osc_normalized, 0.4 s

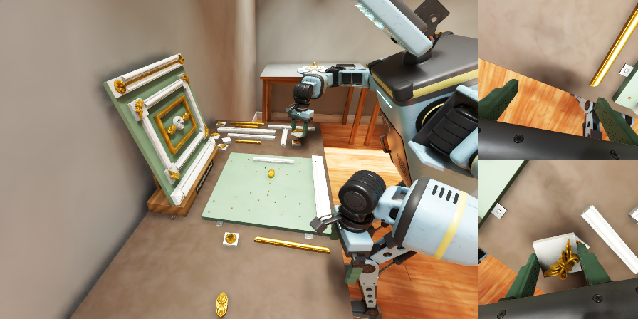R 421 -245 89, 1 0 -100, 85 -52 0, 53. L 299 451 96, 0 0 -100, 19 -98 0, 110. Base. Camera 441 850 623, 22 -81 -54, -97 -24 -5

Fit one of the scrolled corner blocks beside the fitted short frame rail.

[-0.060, 0.602, -0.011, 0.001, -0.002, -0.843, 0.22, 0.000, 0.000, 0.000, 0.000, 0.000, 0.000, -1.00, 0.000, 0.000, 0.000]
